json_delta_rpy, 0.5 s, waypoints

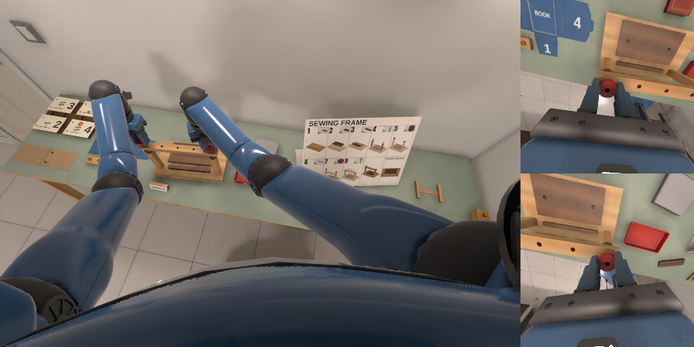R 588 113 228, 0 0 -100, 13 -99 0, 29. L 644 358 228, 0 -1 -100, -23 -97 1, 29. Base. Camera 92 -8 946, 46 -5 -89, -12 -99 0

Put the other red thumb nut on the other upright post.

{"right": {"position": {"x": 1.1, "y": 0.2, "z": -9.1}, "rotation": {"roll": 0.0, "pitch": 0.0, "yaw": -0.6}, "grip": 0.20}, "left": {"position": {"x": 0.3, "y": 0.1, "z": -8.4}, "rotation": {"roll": 0.5, "pitch": 0.5, "yaw": 0.0}, "grip": 0.19}, "base": {"forward": 0.9, "left": 0.6, "turn_left": 0.0}}
